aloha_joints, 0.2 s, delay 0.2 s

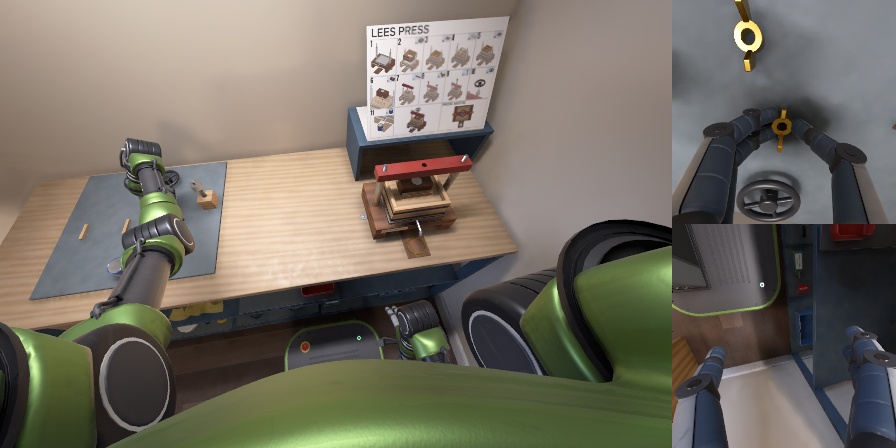R joints -7 -52 135 3 -108 7, 129 -213 704, 25 0 -97, 97 0 25, 126, tips 0 -75 146, 12 74 147, -12 74 147. L joints 23 50 43 -40 -88 -98, 667 541 827, 0 0 -100, -27 96 0, 13, tips 0 16 145, 12 -15 146, -12 -15 146. Torso joints 537. Base. Head -9 60. Camera 98 -9 1526, 49 -7 -87, -15 -99 0
[0.393, 0.875, 0.757, -0.695, -1.544, -1.702, 0.10, 0.000, 0.016, 0.145, 0.012, -0.015, 0.146, -0.012, -0.015, 0.146, -0.117, -0.909, 2.351, 0.054, -1.886, 0.118, 1.00, 0.000, -0.075, 0.146, 0.012, 0.074, 0.147, -0.012, 0.074, 0.147, 0.537, 0.000, 0.000, 0.000, -0.149, 1.049]

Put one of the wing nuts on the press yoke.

[0.389, 0.864, 0.877, -0.696, -1.630, -1.769, 0.00, 0.000, 0.000, 0.138, 0.012, -0.002, 0.141, -0.012, -0.004, 0.141, -0.115, -0.910, 2.352, 0.053, -1.885, 0.116, 1.00, 0.000, -0.075, 0.146, 0.012, 0.074, 0.147, -0.012, 0.074, 0.147, 0.537, 0.000, 0.000, 0.000, -0.149, 1.049]
